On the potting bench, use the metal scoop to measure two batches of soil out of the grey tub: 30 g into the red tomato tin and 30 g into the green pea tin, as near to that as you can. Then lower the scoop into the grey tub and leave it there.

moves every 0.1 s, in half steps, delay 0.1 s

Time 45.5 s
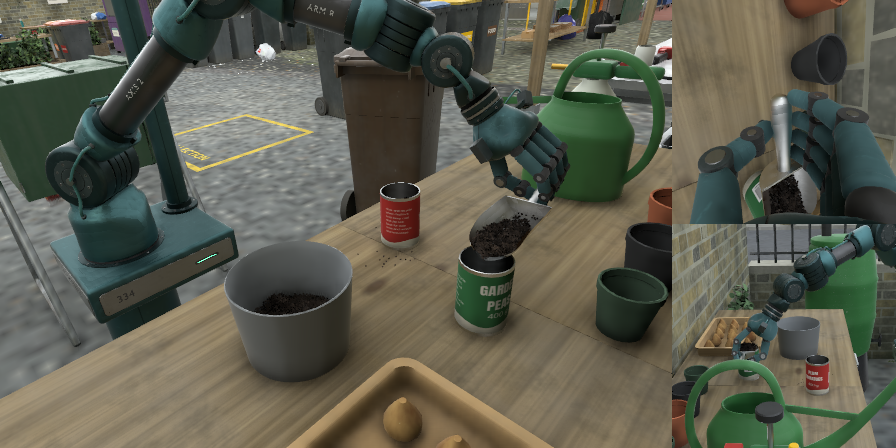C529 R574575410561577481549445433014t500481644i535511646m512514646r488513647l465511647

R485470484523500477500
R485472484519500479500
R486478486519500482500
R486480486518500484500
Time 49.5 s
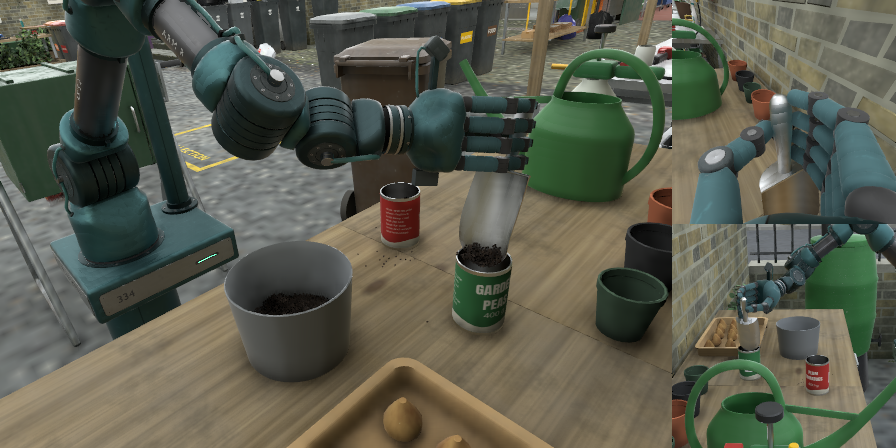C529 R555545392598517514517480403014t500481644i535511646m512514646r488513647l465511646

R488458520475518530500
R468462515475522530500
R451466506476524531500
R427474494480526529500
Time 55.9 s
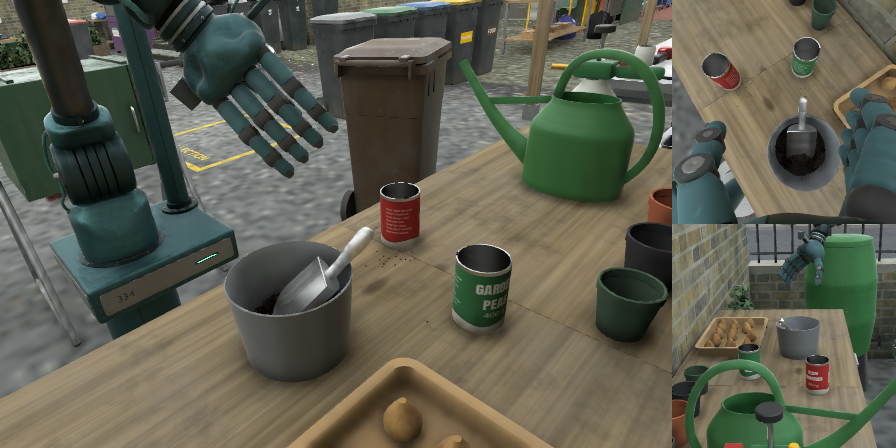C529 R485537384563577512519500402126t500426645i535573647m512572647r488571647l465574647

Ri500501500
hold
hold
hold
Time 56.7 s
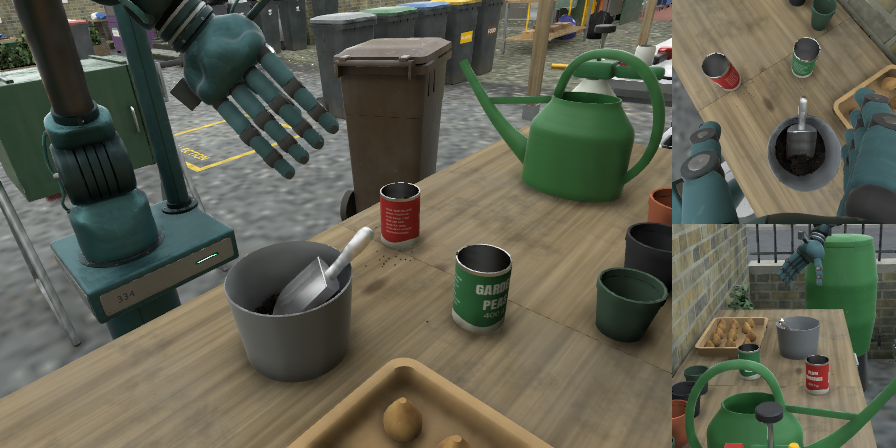C529 R485537384563577512518500402126t500424644i535574647m512574647r488574647l465574647

done
